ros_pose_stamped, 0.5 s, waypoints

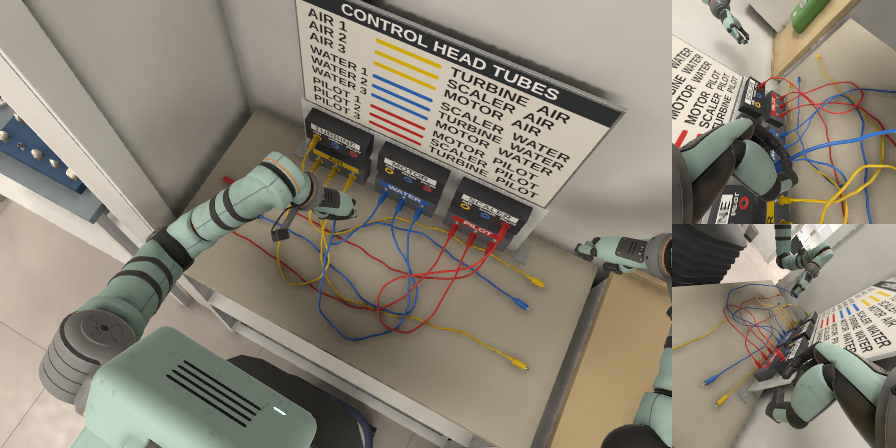R 561 -361 256, 15 0 -99, 1 100 0, 8, tips 15 25 90, 15 54 92, 5 36 62. L 456 80 184, 11 10 -99, -50 87 3, 0, tips 14 -32 90, 16 -44 92, 6 -38 53. Base. Camera 99 -122 1130, 34 19 -92, 47 -88 -1
right_pose: {position: {x: 0.5610, y: -0.3608, z: 0.2564}, orientation: {x: 0.005, y: 0.997, z: -0.001, w: 0.075}}
right_gripper: {position: 0.0076}
right_thumb: {thumb_x: 0.0146, thumb_y: 0.0251, thumb_z: 0.0904}
right_index: {index_x: 0.0146, index_y: 0.0542, index_z: 0.0915}
right_middle: {middle_x: 0.0051, middle_y: 0.0363, middle_z: 0.0622}
left_pose: {position: {x: 0.4560, y: 0.0801, z: 0.1844}, orientation: {x: -0.256, y: 0.964, z: 0.033, w: 0.064}}
left_gripper: {position: 0.0000}
left_thumb: {thumb_x: 0.0145, thumb_y: -0.0324, thumb_z: 0.0904}
left_index: {index_x: 0.0158, index_y: -0.0440, index_z: 0.0925}
left_middle: {middle_x: 0.0056, middle_y: -0.0375, middle_z: 0.0531}
base: {forward: 0.0000, left: 0.0000, turn_left: 0.000}

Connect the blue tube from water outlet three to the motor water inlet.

right_pose: {position: {x: 0.5610, y: -0.3612, z: 0.2562}, orientation: {x: 0.005, y: 0.997, z: -0.001, w: 0.075}}
right_gripper: {position: 0.0079}
right_thumb: {thumb_x: 0.0146, thumb_y: 0.0249, thumb_z: 0.0902}
right_index: {index_x: 0.0143, index_y: 0.0541, index_z: 0.0916}
right_middle: {middle_x: 0.0052, middle_y: 0.0364, middle_z: 0.0617}
left_pose: {position: {x: 0.5120, y: 0.0050, z: 0.1656}, orientation: {x: -0.085, y: 0.995, z: 0.010, w: 0.053}}
left_thumb: {thumb_x: 0.0177, thumb_y: -0.0531, thumb_z: 0.0763}
left_index: {index_x: 0.0207, index_y: -0.0239, index_z: 0.0753}
left_middle: {middle_x: 0.0056, middle_y: -0.0375, middle_z: 0.0530}
